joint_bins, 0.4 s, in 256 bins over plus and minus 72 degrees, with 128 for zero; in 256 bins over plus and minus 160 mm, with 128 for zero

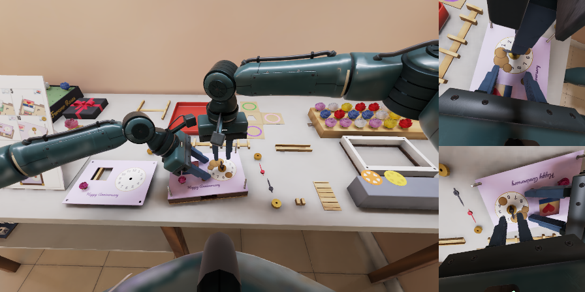R joints 99 14 -102 89 99 -80 67, 458 -7 89, 1 -1 -100, -12 99 -1, 21. L joints 67 43 -79 105 92 -52 -30, 451 42 44, 8 -65 -76, -99 -12 0, 49. Torso joints 325. Base. Head 0 44. Camera 110 0 457, 72 0 -69, 0 -100 0

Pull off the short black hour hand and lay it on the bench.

123 128 125 128 123 132 128 49 128 128 128 128 128 128 128 114 128 128 128 128 128 128
